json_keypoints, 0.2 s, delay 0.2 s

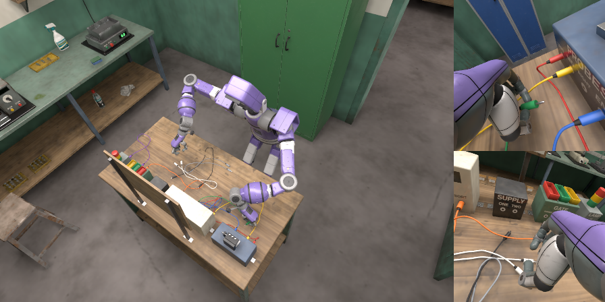R 422 -351 945, 10 22 -97, 91 -42 0, 11, tips 17 28 106, 17 65 108, 7 44 74, -10 40 66. L 547 268 862, 15 0 -99, 12 -99 2, 2, tips 8 -33 107, 18 -56 110, 7 -45 62, -10 -43 56. Base. Camera 1032 621 2427, -43 -40 -81, -59 80 -8
{"right": {"points": [410.6, -376.9, 1061.2, 408.1, -344.5, 944.6, 436.3, -357.6, 944.5], "thumb": [17.0, 28.5, 106.3], "index": [17.4, 65.5, 107.6], "middle": [6.6, 43.7, 73.6], "ring": [-10.0, 40.0, 65.7]}, "left": {"points": [528.8, 268.2, 980.1, 548.4, 257.1, 861.7, 545.8, 279.4, 861.3], "thumb": [8.3, -33.3, 107.4], "index": [18.4, -56.1, 110.3], "middle": [6.8, -45.5, 61.6], "ring": [-10.0, -43.4, 55.6]}, "base": [0.0, 0.0, 0.000]}

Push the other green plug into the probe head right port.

{"right": {"points": [410.6, -376.9, 1061.2, 408.2, -344.6, 944.6, 436.3, -357.6, 944.5], "thumb": [17.0, 28.6, 106.2], "index": [17.3, 65.7, 107.5], "middle": [6.6, 43.8, 73.8], "ring": [-10.2, 40.1, 65.4]}, "left": {"points": [528.8, 268.2, 980.1, 549.1, 250.7, 861.8, 545.0, 285.9, 861.2], "thumb": [15.4, -26.2, 106.6], "index": [17.2, -66.6, 108.3], "middle": [6.8, -43.5, 68.6], "ring": [-9.9, -40.9, 63.3]}}
